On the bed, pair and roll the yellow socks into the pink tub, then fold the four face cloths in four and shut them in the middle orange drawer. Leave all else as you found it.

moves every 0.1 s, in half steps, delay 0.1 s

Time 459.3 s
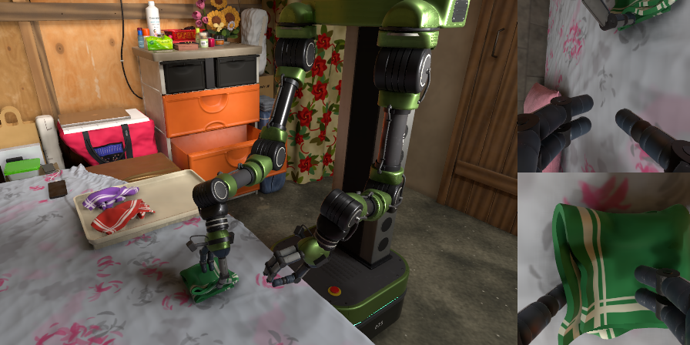C525 R465669448486599496448496585056t500463646i512536647m488536646e506614541 L506648421417551478545585529021t500520645i512482647m488482647e593629495

R504492498482496490500
R501490498483496489500
R501488498483498489500
R501486498485498490500
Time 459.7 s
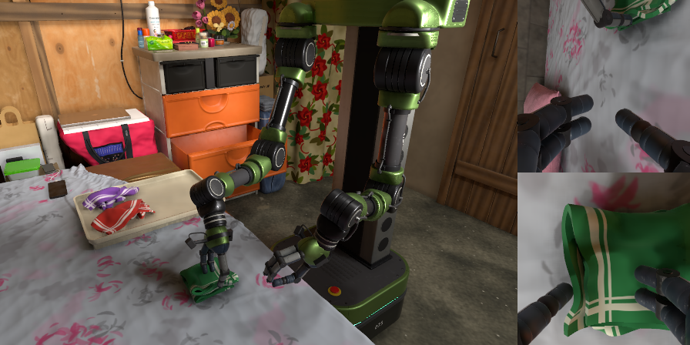C525 R466667447492599487446507584056t500463646i512536647m488536646e505616544 L506648421417551478545585529021t500520645i512482647m488482647e593629495

R503486499484498492500
R502484501484498492500
R499480504488498492500
R496472507492498494500
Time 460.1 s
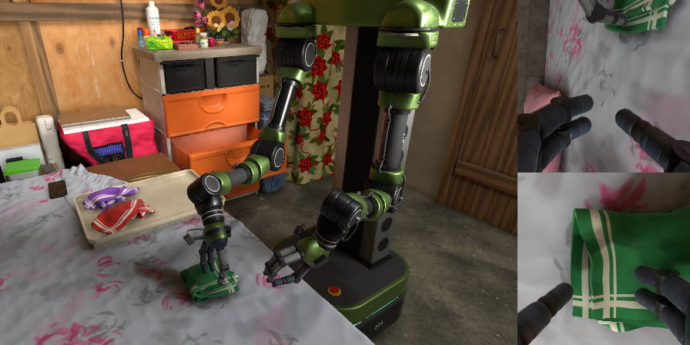C525 R466665447497598479446516583056t500463646i512536647m488536646e505617546 L506648421417551478545585529021t500520645i512482647m488482647e593629495

R492462512494498494500
R489452519
R484446528496500492500
R481444535494500491500
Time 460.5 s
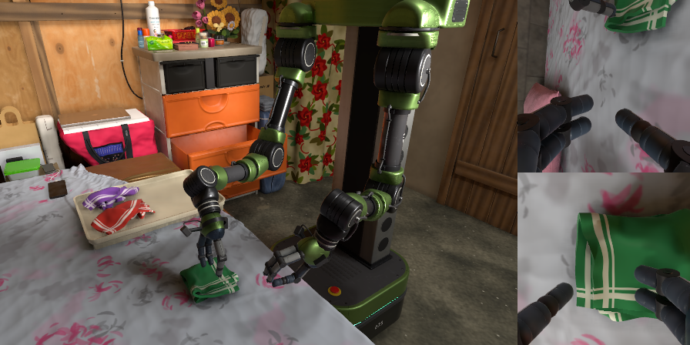C525 R465658449500597476446520582056t500463646i512536647m488536646e504617548 L506648421417551478545585529021t500520645i512482647m488482647e593629495

R475450544493500488500
R471456550495498487500
R465466556495498487500
R464472558495498487500
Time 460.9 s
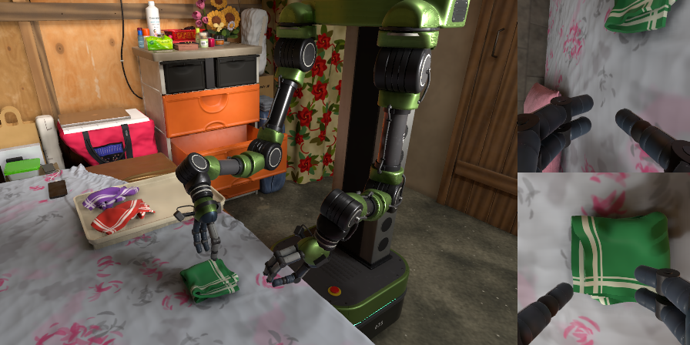C525 R460651457507596473447526581056t500463646i512536647m488536646e501618551 L506648421417551478545585529021t500520645i512482647m488482647e593629495

R464480558495498487500
R468484555493498488500
R472490549495500489500
R479494539
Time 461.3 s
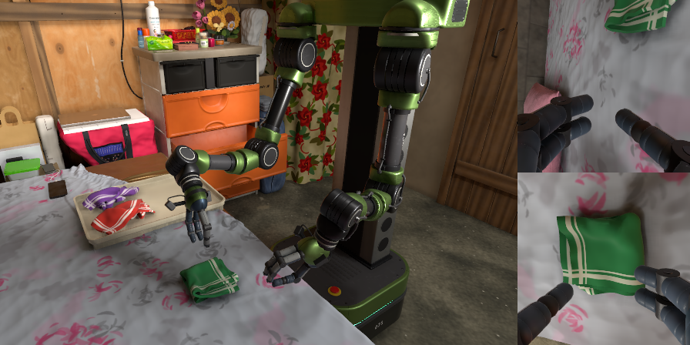C525 R455648465514594470448533579056t500463646i512536647m488536646e499618555 L506648421417551478545585529021t500520645i512482647m488482647e593629495

R486498524
R494498513
hold
hold
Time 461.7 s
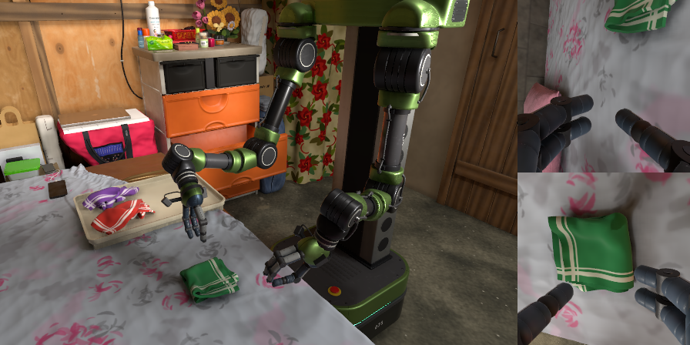C525 R453648468515594469449534579056t500463646i512536647m488536646e498619556 L506648421417551478545585529021t500520645i512482647m488482647e593629495

hold
R501506498503500499500
R502516497504498501500
R504530493508498503500
R506542492509498504500
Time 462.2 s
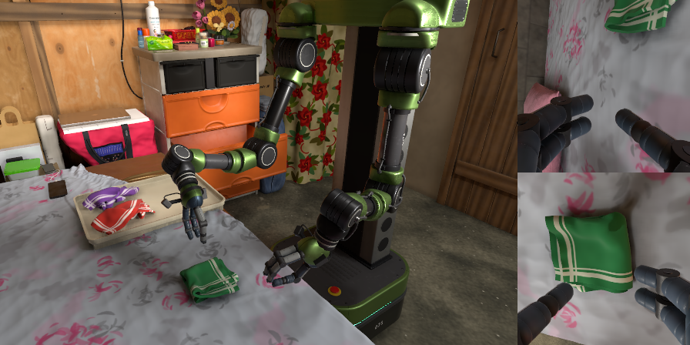C525 R453650468515595472449532580056t500463646i512536647m488536646e498618556 L506648421417551478545585529021t500520645i512482647m488482647e593629495

R506550487511498505500
R506554487512498503500
R506554487514498504500
R506552487514498504500
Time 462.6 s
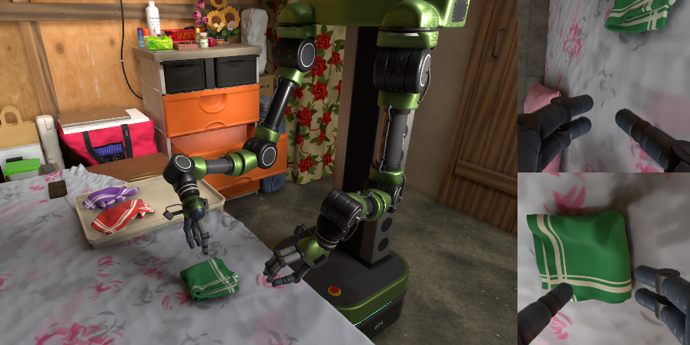C525 R454659466513597478447525581056t500463646i512536647m488536646e498617553 L506648421417551478545585529021t500520645i512482647m488482647e593629495

R507544490511498505500
R504534493508500503500
R502530497
R501530498502500501500
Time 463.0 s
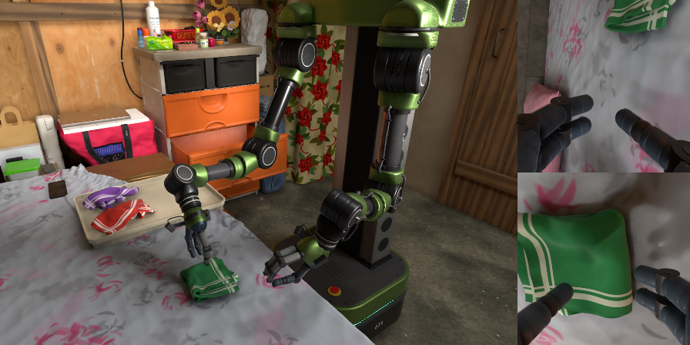C525 R454666465512598484446520582056t500463646i512536647m488536646e498616551 L506648421417551478545585529021t500520645i512482647m488482647e593629495

R503532499
R502534501
R502534501
R502532501
